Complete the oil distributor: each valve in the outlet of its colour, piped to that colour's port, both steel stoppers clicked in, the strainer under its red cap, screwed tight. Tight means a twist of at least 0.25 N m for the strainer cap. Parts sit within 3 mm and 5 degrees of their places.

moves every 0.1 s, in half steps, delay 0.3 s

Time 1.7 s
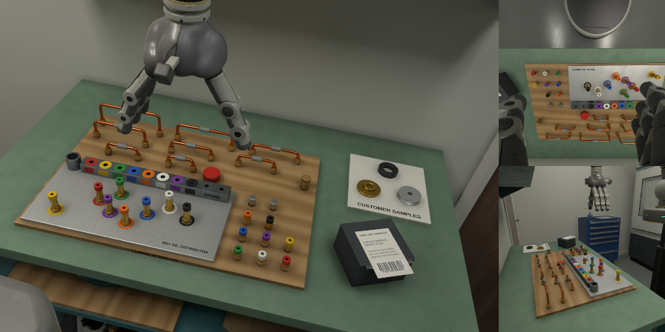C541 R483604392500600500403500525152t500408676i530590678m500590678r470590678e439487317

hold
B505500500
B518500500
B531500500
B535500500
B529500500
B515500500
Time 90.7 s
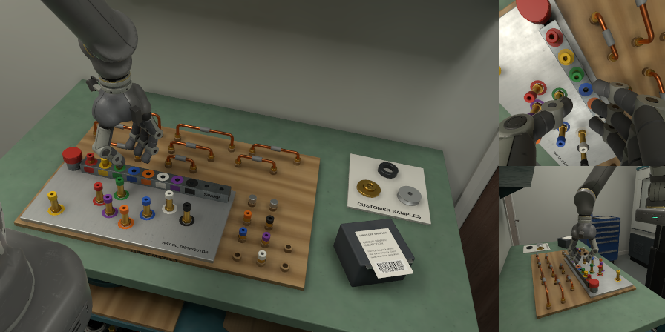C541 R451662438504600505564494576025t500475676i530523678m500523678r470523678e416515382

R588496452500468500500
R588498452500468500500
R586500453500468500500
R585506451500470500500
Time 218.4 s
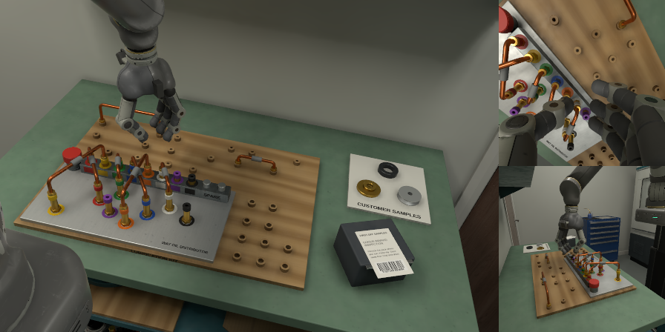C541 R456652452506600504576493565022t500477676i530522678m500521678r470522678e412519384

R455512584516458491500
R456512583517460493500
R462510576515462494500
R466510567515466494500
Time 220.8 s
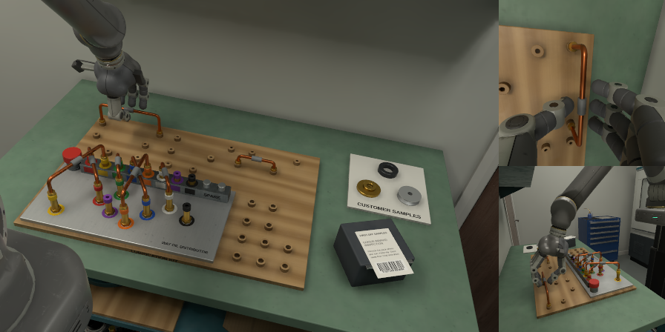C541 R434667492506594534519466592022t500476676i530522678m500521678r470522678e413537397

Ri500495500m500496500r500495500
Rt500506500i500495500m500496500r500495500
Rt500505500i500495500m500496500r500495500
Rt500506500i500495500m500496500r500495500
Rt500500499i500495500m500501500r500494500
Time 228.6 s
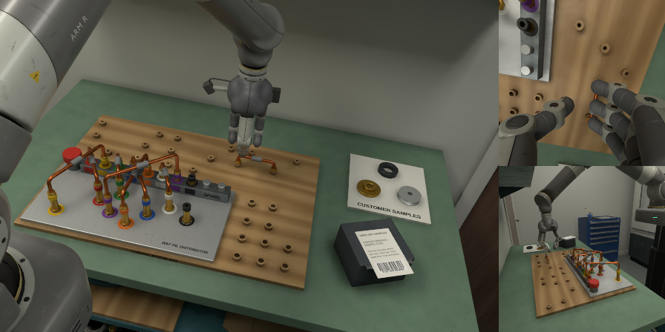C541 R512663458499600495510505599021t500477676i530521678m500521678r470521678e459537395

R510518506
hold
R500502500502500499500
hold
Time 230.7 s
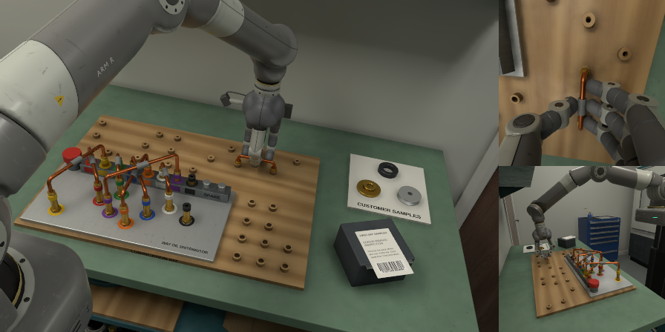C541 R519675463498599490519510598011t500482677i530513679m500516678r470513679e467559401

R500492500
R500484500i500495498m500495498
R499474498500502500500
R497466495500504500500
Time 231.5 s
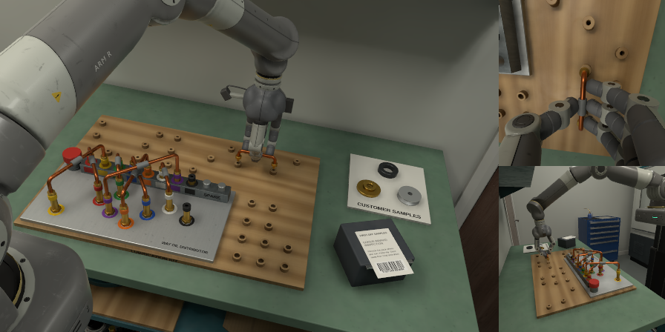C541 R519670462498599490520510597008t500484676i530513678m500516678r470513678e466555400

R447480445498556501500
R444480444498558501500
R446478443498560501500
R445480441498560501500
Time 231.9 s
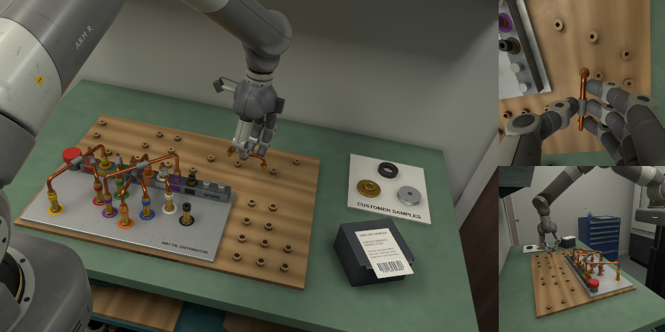C541 R509664453495600492552510585008t500484676i530513678m500516678r470513678e455539398

R443482442498560501500
R444482444498558501500
R447484445498556501500
R451488447498552501500
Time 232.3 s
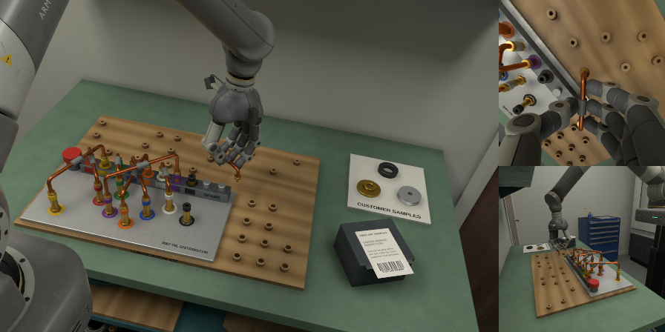C541 R499660442492600495582510557008t500484676i530513678m500516678r470513678e447529394

R459496459498544501500
R469504469498534501500
R481508481498520501500
R490508490500510500500
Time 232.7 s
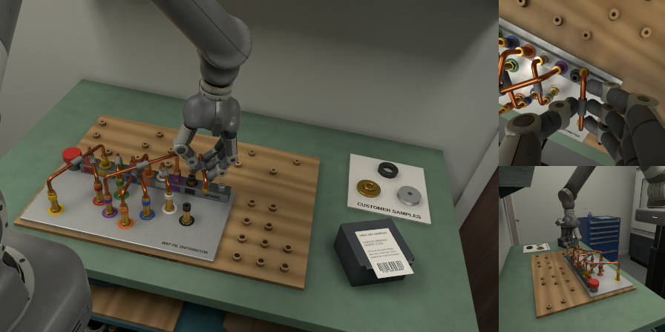C541 R485657428490599499599510512008t500484676i530513678m500516678r470513678e435518387

R495506496
hold
hold
hold
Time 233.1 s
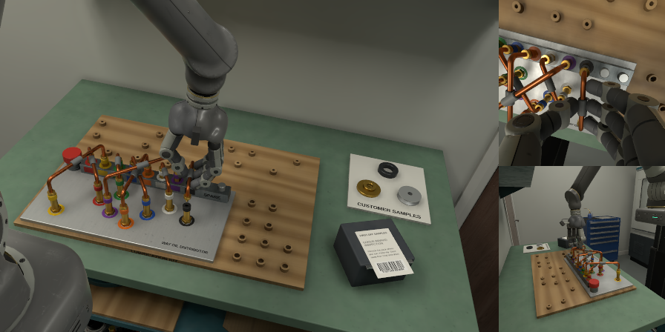C541 R482658425490599501599510498008t500484676i530513678m500516678r470513678e433517386

R498506501501500493500
R498512501501500486500
R496512500
R498508501500500496500e485508506
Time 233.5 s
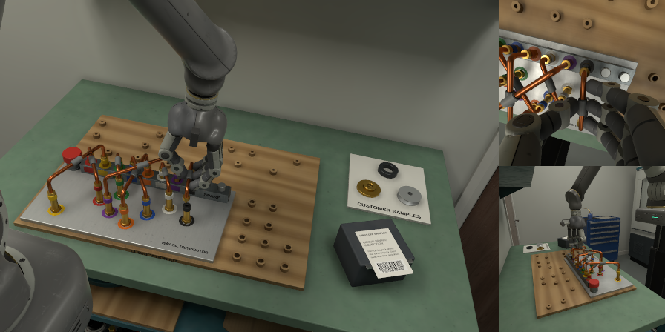C541 R482658425490599501599511498008t500484676i530513678m500516678r470513678e433517386

R502508499
R500508500
hold
hold
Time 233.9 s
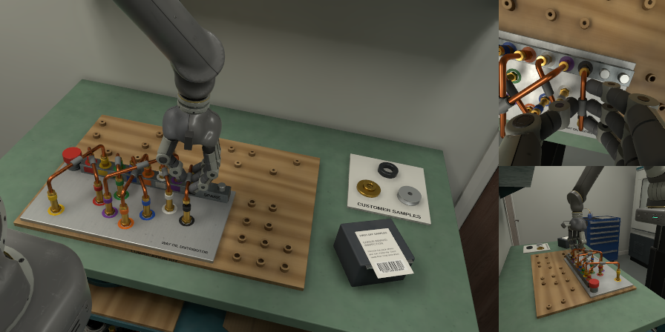C541 R481661425496600501600504498008t500484676i530513678m500516678r470513678e429519387

hold
hold
R500504500
R500506500
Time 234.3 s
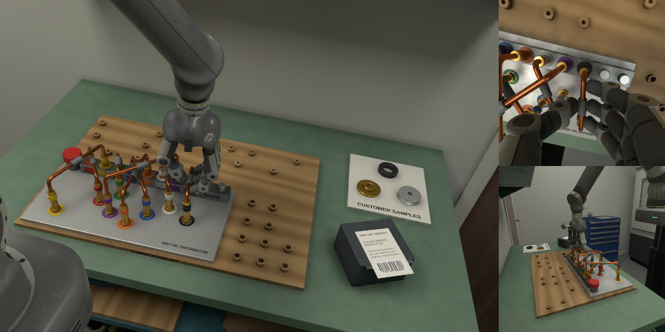C541 R481662425497600501600503498008t500484676i530513678m500516678r470513678e429519387

R500506500
R500506500t500506498r500496499
Rt500502499i500499499m500498499r500499499
Rt500499500i500501500m500501500r500501500
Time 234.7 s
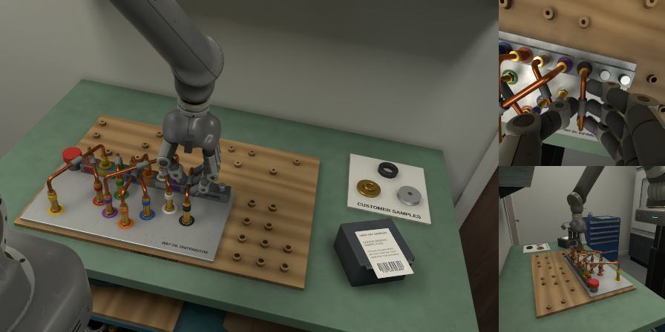C541 R481663425497600501600503498008t500484676i530513678m500516678r470513678e429520388

Rt500498500i500502500m500502500r500502500
Rt500497500i500504500m500504500r500504500
Rt500496500i500505500m500505500r500505500
Rt500495500i500506500r500505500
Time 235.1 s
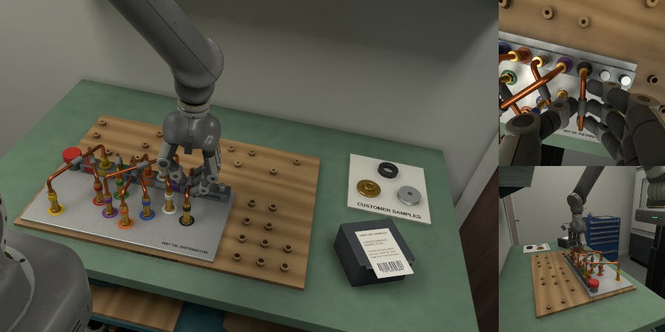C541 R481663425497600501600503498011t500483676i530515678m500517678r470515678e429520388

Rm500502500r500504500
hold
hold
hold
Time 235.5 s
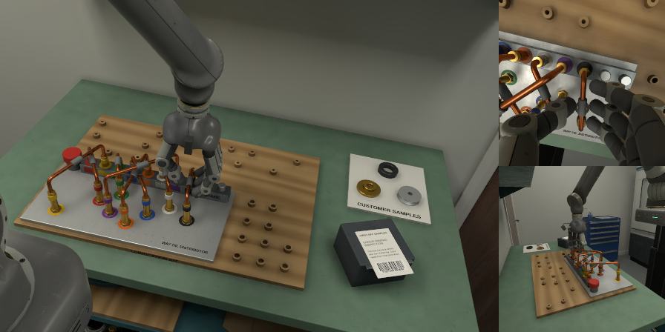C541 R481663425497600501600503498020t500478676i530520678m500521678r470520678e429520388

R500492500
R500482500
R500468500
R498458501500496500500
R489458504500480500500
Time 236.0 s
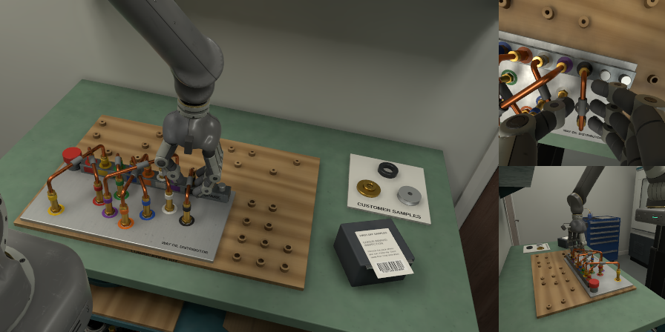C541 R481662425497600501600503498021t500477676i530521678m500521678r470521678e429519387

R479466507500464500500
R472468511498450501500
R466468514498440501500
R464472513500438500500
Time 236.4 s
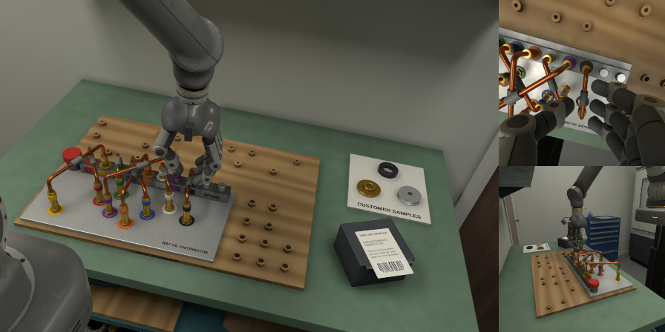C541 R480654425497600501600503509021t500477676i530521678m500521678r470521678e427513382

R462480514500436500500
R462488514499436498500
R464496513499438498500t500496500i500504500m500504500r500504500
R464498513500438500500t500487500i500512500m500512500r500513500e497496495
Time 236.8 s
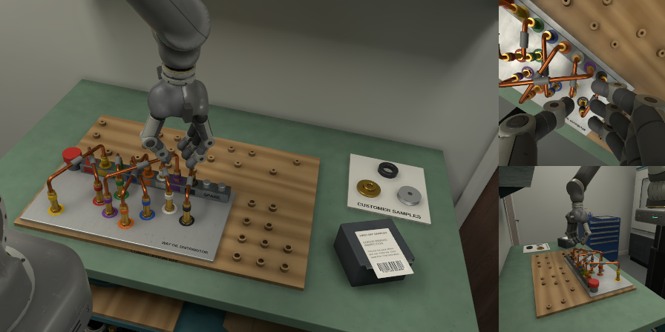C541 R472647428497600499585503552021t500477676i530521678m500521678r470521678e427508376

R464498513500436500500t500484500i500516500m500516500r500516500
R462500514500436500500
R465500515500438500500t500492500m500507500
R465498515500438500500
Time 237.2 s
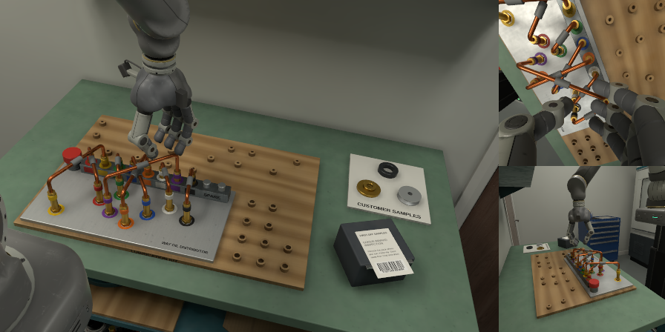C541 R464646431498600498550502586033t500471676i530528678m500528678r470528678e426507374

R464500513501438502500
R464502513501438502500
R464504513500436500500
R464504513500436500500
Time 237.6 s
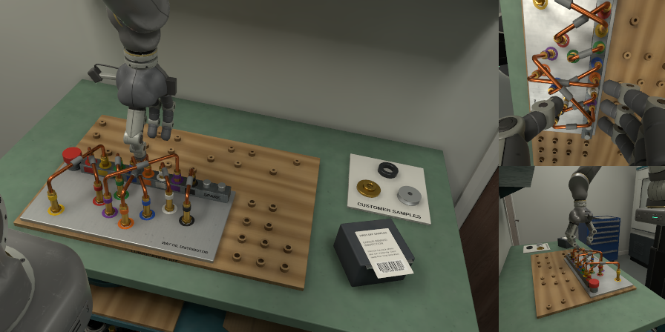C541 R457646434500600498509502600053t500461676i530537678m500537678r470537678e427506374

R464506513500438500500
R464506513500438500500
R464506513501438502500e497504504
R464506513501438502500e498504505
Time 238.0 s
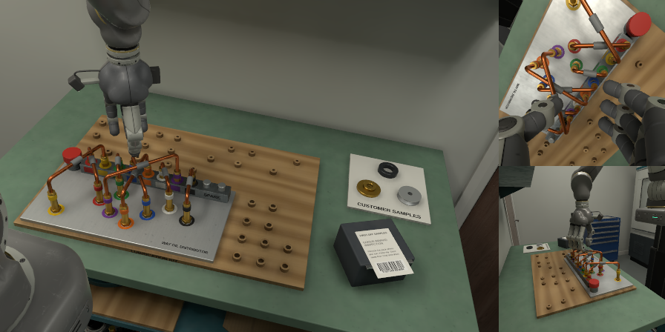C541 R447647437501600498455502589053t500461676i530538678m500537678r470537678e429506374

R463508511500436500500
R464506513500436500500
R464506513501438502500
R464506513501438502500
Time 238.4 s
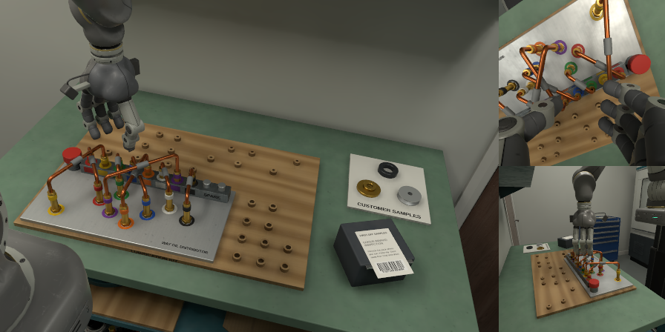C541 R439648440501600498418502557053t500461676i530538678m500537678r470537678e429507375

R466508512501438502500
R464508513501438502500
R465508515501438502500
R465510515500436500500
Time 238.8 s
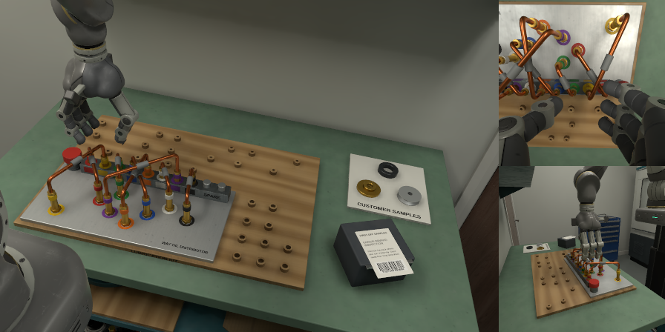C541 R431650443501600499401501511053t500461676i530538678m500537678r470537678e431508377

R464516513500436500500
R464524513501438502500
R464528513501438502500
R463532511501438502500e497526524
